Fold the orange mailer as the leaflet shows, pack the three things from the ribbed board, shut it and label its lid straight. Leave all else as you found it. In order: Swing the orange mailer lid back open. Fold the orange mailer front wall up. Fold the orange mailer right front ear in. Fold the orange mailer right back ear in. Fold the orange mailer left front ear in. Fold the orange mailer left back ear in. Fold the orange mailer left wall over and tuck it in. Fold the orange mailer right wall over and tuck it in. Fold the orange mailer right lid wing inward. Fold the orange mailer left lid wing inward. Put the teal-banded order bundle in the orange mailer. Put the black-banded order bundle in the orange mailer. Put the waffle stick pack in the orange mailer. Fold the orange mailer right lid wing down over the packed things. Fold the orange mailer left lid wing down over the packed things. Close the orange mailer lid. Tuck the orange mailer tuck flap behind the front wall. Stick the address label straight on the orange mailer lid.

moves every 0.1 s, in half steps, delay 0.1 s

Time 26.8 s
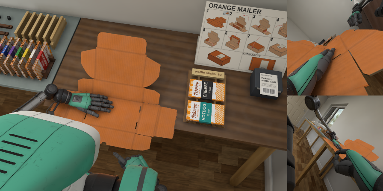C559 R480790343463580547450440563000t533578595i529610622m506541564r490537559l478537554e510737230 L444794406541591496410542511032t556395573i527353593m505343598r482353594l460376584e362737345

R445534527504500503500e480528529 Li500505505
R445534543504500503500e501536542 Lt500501502i500505506m499506507r500505506l500502502
R454528550503500504500e506538548 Li500505506m499506507
R466520549503500504500e508534545 Li500506506r500505506
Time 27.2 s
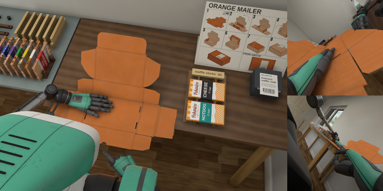C559 R468797350461577550452437561000t533578595i529610622m506541564r490537559l478537554e508744238 L444795406542591496410542511031t556395573i527354594m504344599r482353595l460377584e363737345

R478494535e516518528 Lt501502502m499506507r500506506l500502502
R491468521500500500500e525502509 Li500506507m500507507r500506507
R500438518497500496500e538494501 Lt500502502i501505506m500507508r500506507l501502503
R503420524493500495500e541496507 Li501505506m500508508r500506507l501501502
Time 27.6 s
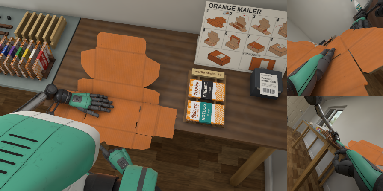C559 R465795356460577551453436560000t533578595i529610622m506541564r490537559l478537554e512746241 L444794406543590496410543511031t555396574i526355595m504345600r482354596l460378585e363737345

R506410533487498490500l500501500e524506517 Lt499501502i501506507
R510412543482498484500l500501501e487520528 Lm500508508r501506506
R517424554477500481500e466536551 Li501507507m501508508
R520438564475500481500e483544583 Lt501501501m501508508r501506506
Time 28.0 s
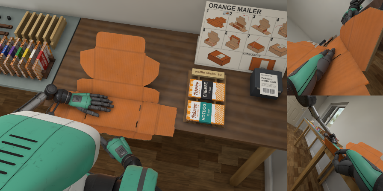C559 R466778362466584543448445565000t533578595i529610622m506541564r490537559l478538554e511749247 L444794406543590496410543510031t555397575i526356596m504346601r482355597l460378586e363737345

R521458572478502483500e501544601 Lm501508509r502506506
R522478574482500484500e504536604 Ll501500500
R522504574484494488500i498502499 Lt499500501i502507507l500500499
R521522572489486491500 Li502507508m501508509r502506507
